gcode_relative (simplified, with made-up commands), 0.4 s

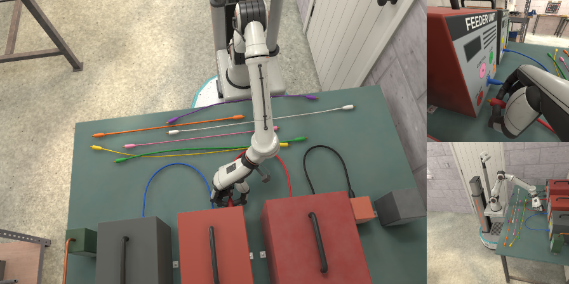R 708 -162 832, 52 -4 -85, -8 -100 0, 4, tips 25 47 154, 26 82 156, 9 64 89, -15 61 79, -31 60 72. Base. Camera 963 -173 2021, -40 -1 -92, 13 99 -7

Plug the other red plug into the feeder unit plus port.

G91 G1 X15.4 Y0.4 Z1.3 A0.0 B-0.1 C0.4 S0.0
